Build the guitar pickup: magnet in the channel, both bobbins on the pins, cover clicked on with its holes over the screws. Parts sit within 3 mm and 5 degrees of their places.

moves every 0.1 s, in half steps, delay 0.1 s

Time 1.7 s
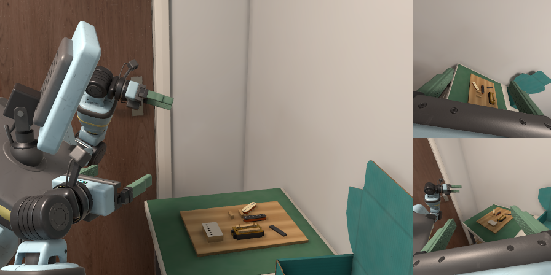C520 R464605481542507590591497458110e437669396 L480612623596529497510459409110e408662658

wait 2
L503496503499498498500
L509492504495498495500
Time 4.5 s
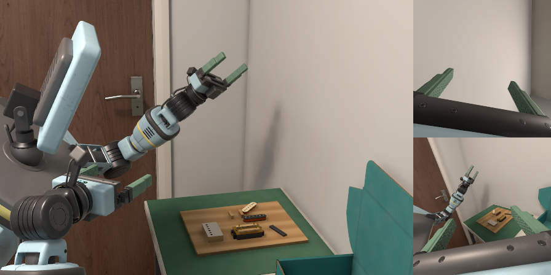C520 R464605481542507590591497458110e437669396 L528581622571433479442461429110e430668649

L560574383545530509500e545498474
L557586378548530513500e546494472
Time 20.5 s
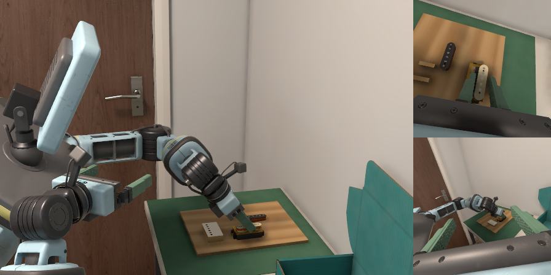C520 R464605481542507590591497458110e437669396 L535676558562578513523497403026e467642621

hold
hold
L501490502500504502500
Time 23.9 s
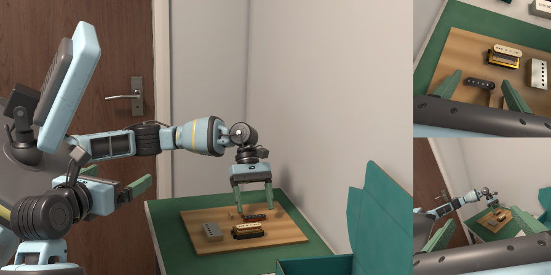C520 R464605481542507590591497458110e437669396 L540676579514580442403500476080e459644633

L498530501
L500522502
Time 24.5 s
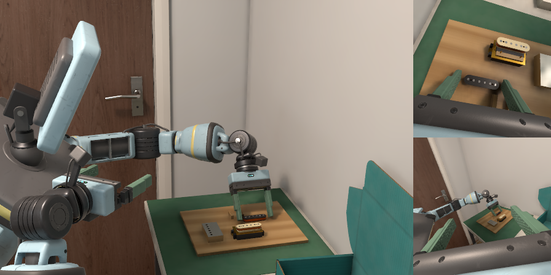C520 R464605481542507590591497458110e437669396 L540682579515580442403501477080e458646633

L500500500500500500482
hold
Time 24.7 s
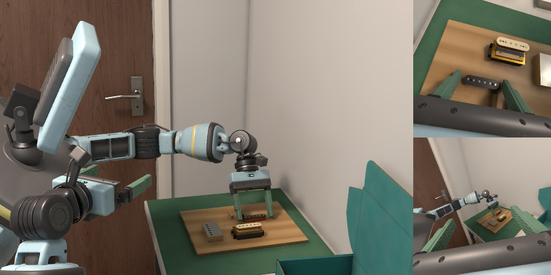C520 R464605481542507590591497458110e437669396 L540682579514580442403501477080e458646633

hold
hold
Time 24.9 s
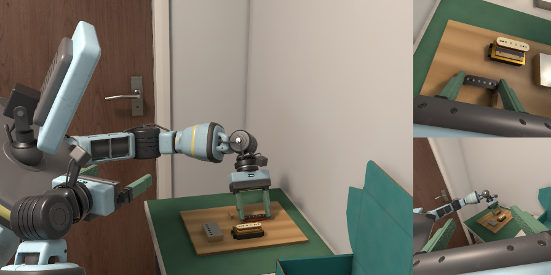C520 R464605481542507590591497458110e437669396 L540682579515580442403501477066e458646633

hold
L500500500500500500494
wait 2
L500476500
L499454496
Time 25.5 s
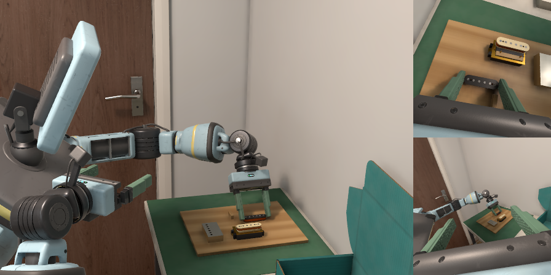C520 R464605481542507590591497458110e437669396 L540682579515580442403501477066e458646633

L491442475
L480448452
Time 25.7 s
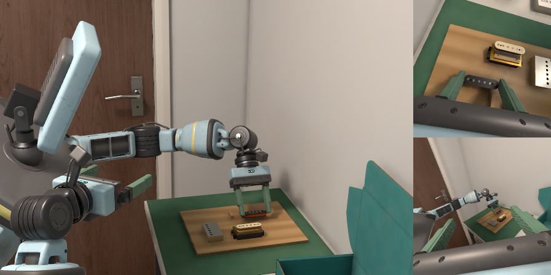C520 R465605481542507590591497458110e437669396 L540677579515580442403501477066e459644633

L472470434
L468490427e502492499
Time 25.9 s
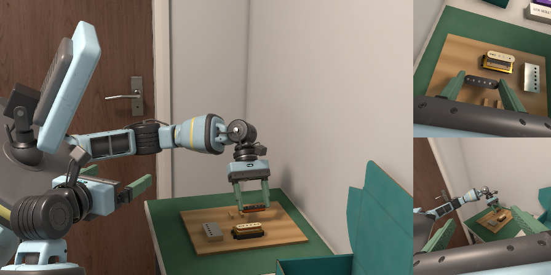C520 R464605481542507590591497458110e437669396 L538671574515580442403501477066e459642633

L475504441
L485508466
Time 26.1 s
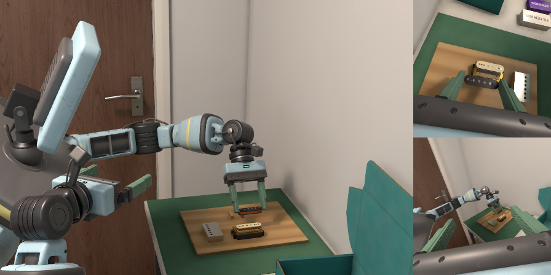C520 R464605481542507590591497458110e437669396 L535670566515580442403501477066e459642633

L493508486
hold
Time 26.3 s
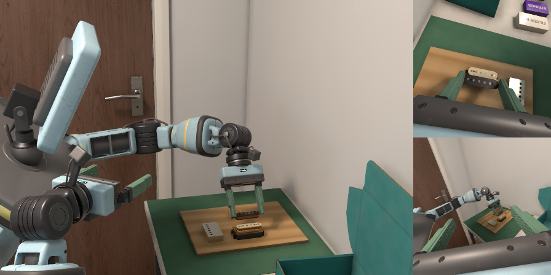C520 R464605481542507590591497458110e437669396 L533671561515580442403501477066e459642632

hold
hold
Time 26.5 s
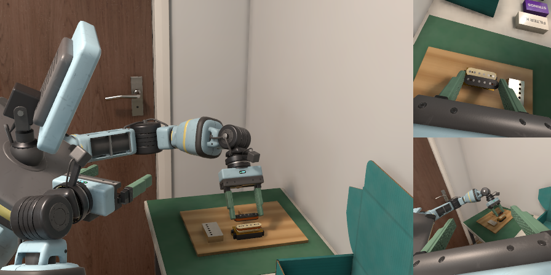C520 R464605481542507590591497458110e437669396 L533671561515580442403501477066e459642632

L502504499500500502500
L502508499
L502510500
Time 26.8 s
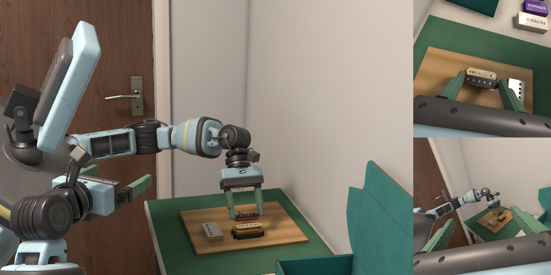C520 R464605481542507590591497458110e437669396 L533671561514580442403501477066e459642632

L500508500
L500508500
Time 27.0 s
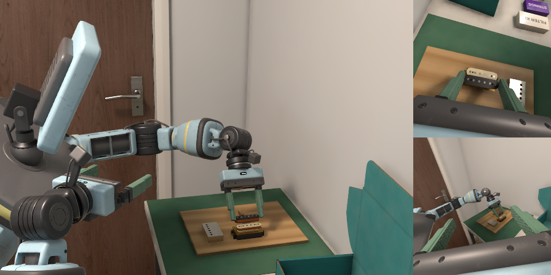C520 R465605481542507590591497458110e437669396 L533672561514580442403500477066e460643632

L500510500
L500510502
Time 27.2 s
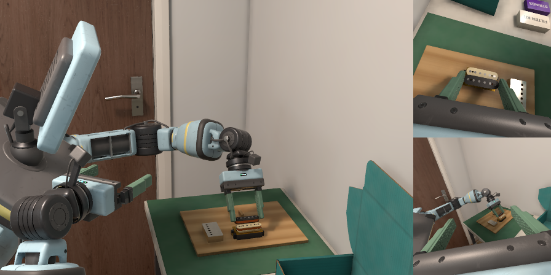C520 R464605481542507590591497458110e437669396 L533673561514580442403500477066e459643632

L500508500
L500508500
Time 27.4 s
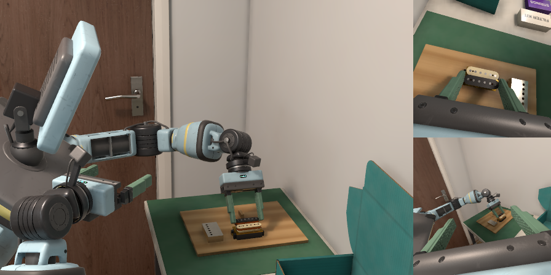C520 R465605481542507590591497458110e437669396 L533674561514580442403500477066e459644632

L500508500
L500506500
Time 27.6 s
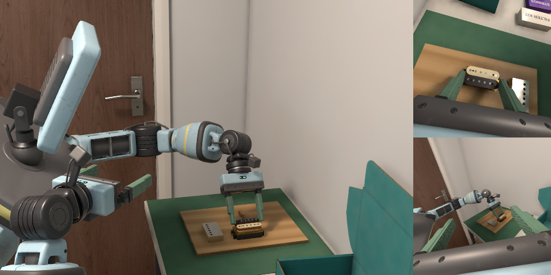C520 R464605481542507590591497458110e437669396 L533675561514580442403500477066e459644632

hold
hold
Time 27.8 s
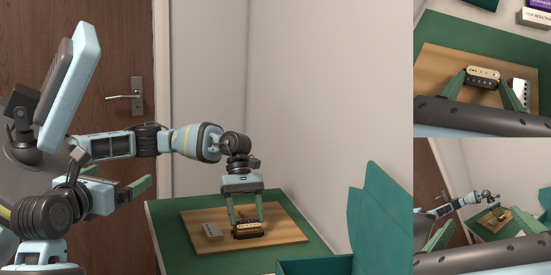C520 R464605481542507590591497458110e437669396 L533676561514580442403500477066e459644632

L500502500500500500511
hold
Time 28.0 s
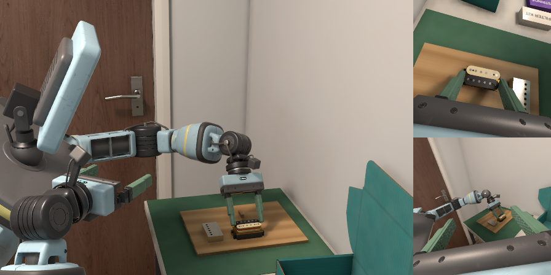C520 R464605481542507590591497458110e437669396 L533676561514580442403500477066e459644632

hold
hold
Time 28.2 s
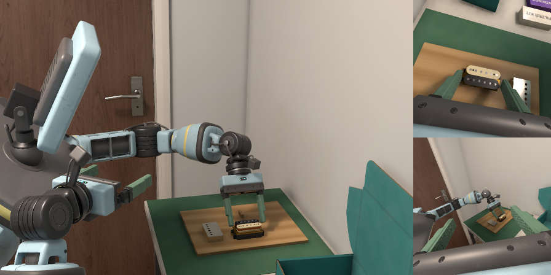C520 R464605481542507590591497458110e437669396 L533676561514580442403500477077e459644632

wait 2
L498476500500498500500
L496456499500494500500
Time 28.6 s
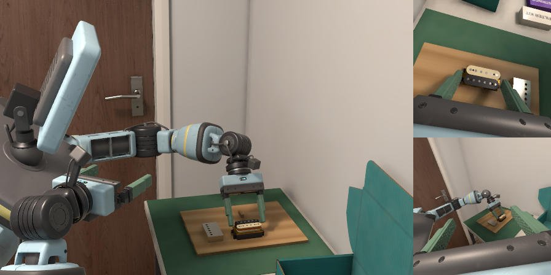C520 R465605481542507590591497458110e437669396 L533676561514580442403500477077e459644632

L492460500500482500500
L485482501500470500503
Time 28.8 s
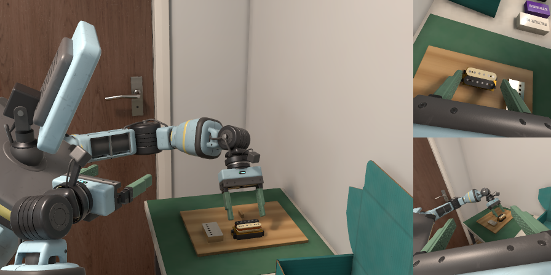C520 R464605481542507590591497458110e437669396 L532670561516580442404500473077e459642633

L482494500500464500500
L482498500500462502500
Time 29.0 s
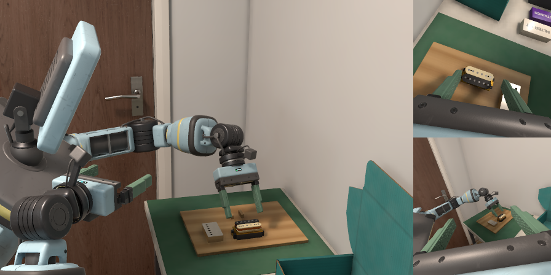C520 R464605481542507590591497458110e437669396 L531669561524580445408500461080e457641635

L482500498501462502500
L482500498502462500500
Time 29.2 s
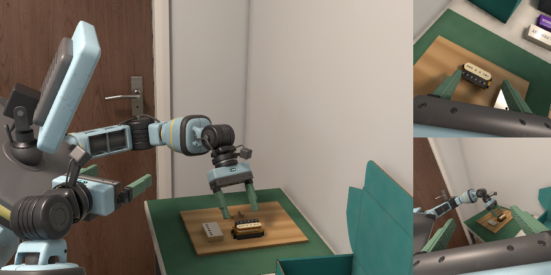C520 R464605481542507590591497458110e437669396 L529669561531580449414500448080e454641638

L480500499500460500500
L480502499500460500500
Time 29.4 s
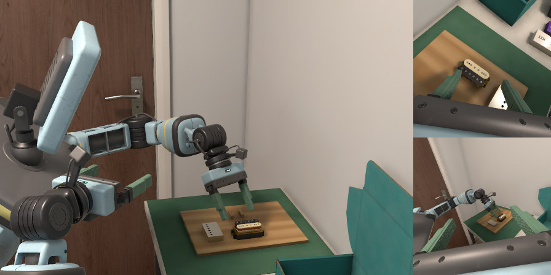C520 R465605481542507590591497458110e437669396 L527669561538580454423501436080e453640640

L482500500500462502500e495488505
L482500500500462502500e500486500
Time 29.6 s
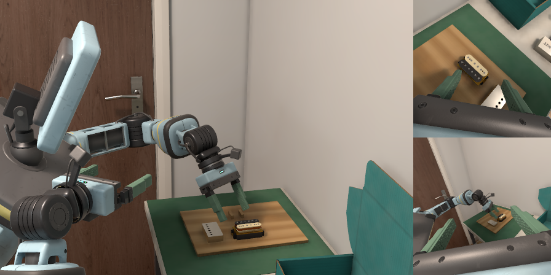C520 R464605481542507590591497458110e437669396 L524669560545580460433501426080e451639641

L482502498500462500500
L482502498502462500503
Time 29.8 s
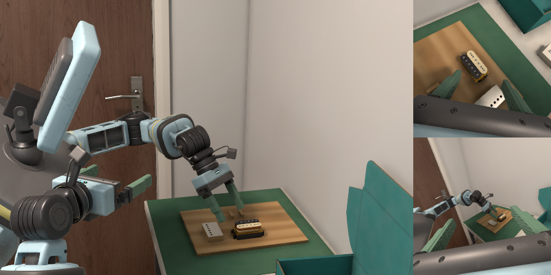C520 R464605481542507590591497458110e437669396 L523669561549580467444500417080e451638641

L482500498501460502500
L482500500500460502500
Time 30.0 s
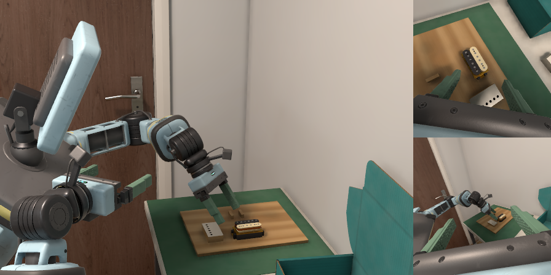C520 R464605481542507590591497458110e437669396 L521669560554581475457501410083e452637641

L482500500500462500500
L482500500500462500500
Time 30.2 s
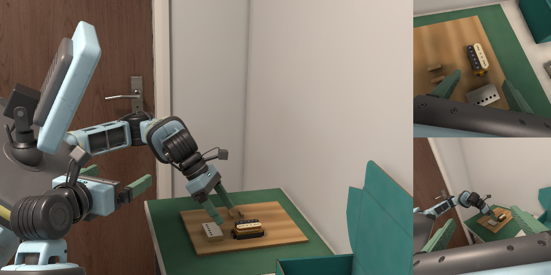C520 R464605481542507590591497458110e437669396 L519669560557581483471500404083e453637639

L480502497500460502500
L482502498500460502500e525492471
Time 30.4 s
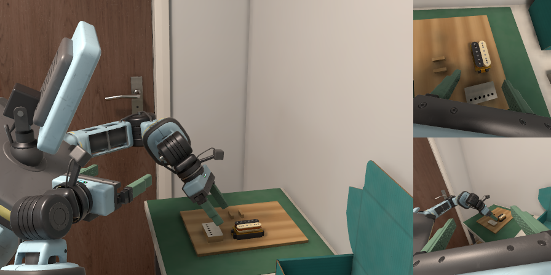C520 R464605481542507590591497458110e437669396 L516669560558581491485500401083e455637637

L482500500502462500500e526490469
L482502500502462500500e526492467
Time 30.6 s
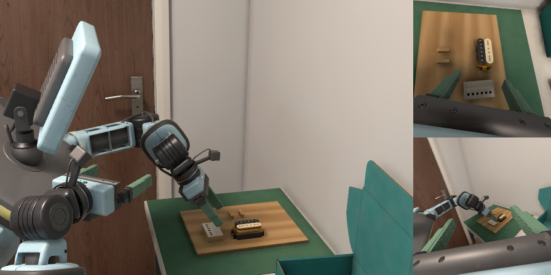C520 R465605481542507590591497458110e437669396 L515669560559581500500500400083e458636634

L484512498500466502500
L486522499500472502500
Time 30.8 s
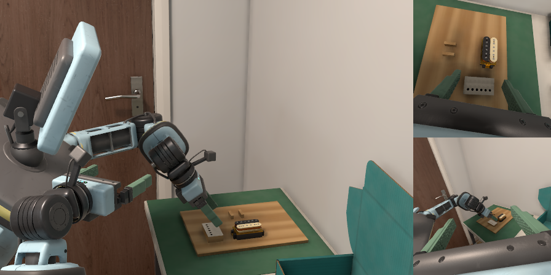C520 R464605481542507590591497458110e437669396 L512670560558581508514500401083e461635631

L492530500500484500500
L496530499
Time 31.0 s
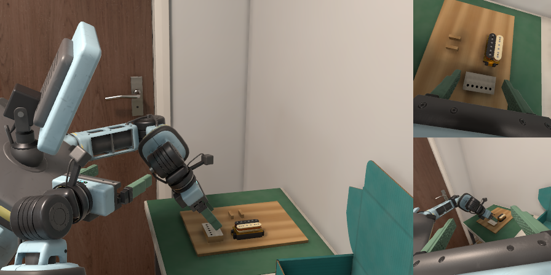C520 R464605481542507590591497458110e437669396 L511672560557581513523500403083e463636628

L500520500
hold
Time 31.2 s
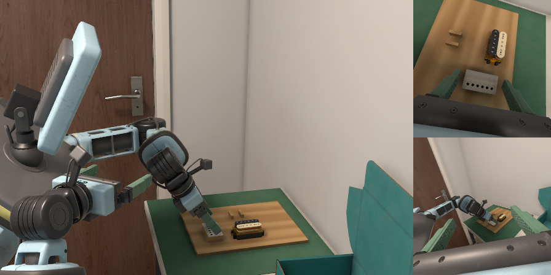C520 R464605481542507590591497458110e437669396 L511675560557581514524500403083e463638628

L500500500
hold
L500502500
L500512500
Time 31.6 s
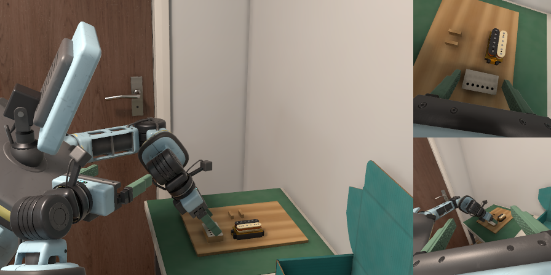C520 R464605481542507590591497458110e437669396 L511676560557581514523500403083e463638628

L500522500
L500524500
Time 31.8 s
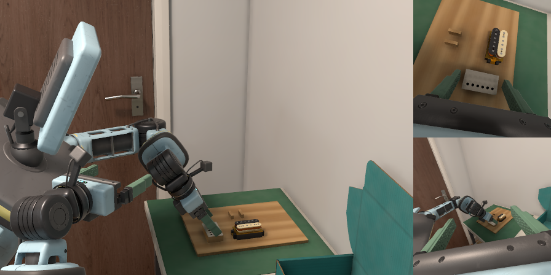C520 R464605481542507590591497458110e437669396 L511677560557581514523500403083e463639628

L500520500
L500510500
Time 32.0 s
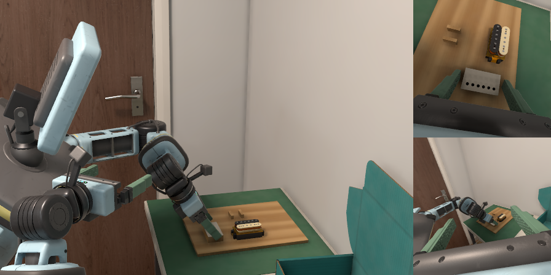C520 R465605481542507590591497458110e437669396 L511679560557581514523500403083e463640628

L500504500501500502500
hold
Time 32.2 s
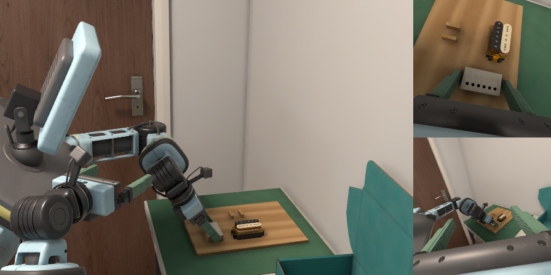C520 R465605481542507590591497458110e437669396 L511681560557581514523500403083e463641628

L500500500500500500500
L500500500500500500478
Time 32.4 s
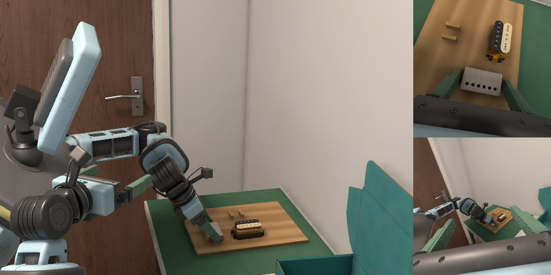C520 R464605481542507590591497458110e437669396 L511681560556582514523501403083e463641627

L500500500500500500500
hold
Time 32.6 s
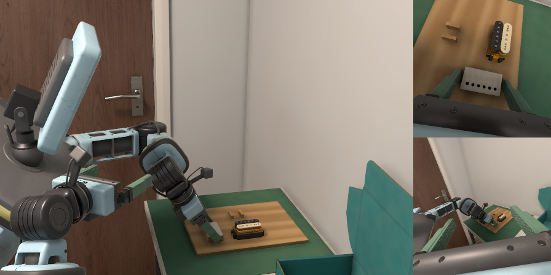C520 R464605481542507590591497458110e437669396 L511681560556581514523501403076e463641628

hold
hold
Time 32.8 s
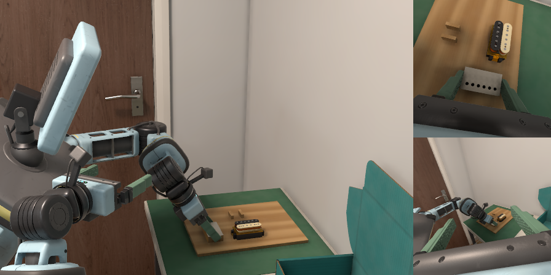C520 R464605481542507590591497458110e437669396 L511681560556581514523501403071e463641627

hold
L500476500
L500454500500502500500
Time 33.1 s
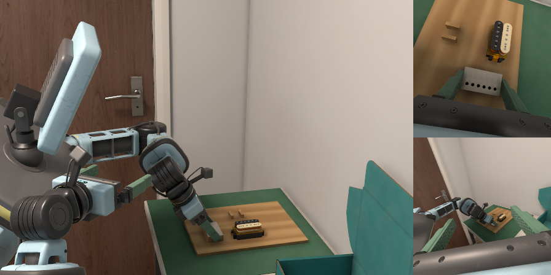C520 R465605481542507590591497458110e437669396 L511681560556582514523501403071e463641628

L506446501500512500500e494470509
L512454503500524500500e485472521
